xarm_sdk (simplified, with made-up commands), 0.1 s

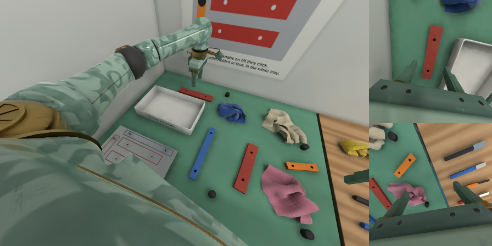R 457 -340 942, 0 0 -100, 0 -100 0, 110. L 634 300 900, 0 -1 -100, -99 -15 0, 66. Base. Head 35 55. Camera 155 41 1291, 47 33 -82, 57 -82 0
right.set_servo_cartesian([457.4, -339.9, 941.5, 179.9, 0.0, 0.1])
right.set_gripper_position(850)
left.set_servo_cartesian([634.4, 300.3, 899.9, 180.0, -0.5, -81.3])
left.set_gripper_position(509)
base.move(0.0, 0.0, 0.0)
head.move(35.1, 55.1)

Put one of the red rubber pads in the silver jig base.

right.set_servo_cartesian([457.4, -340.0, 941.6, 179.9, 0.0, 0.0])
left.set_servo_cartesian([634.1, 299.7, 894.2, 180.0, -0.5, -81.3])
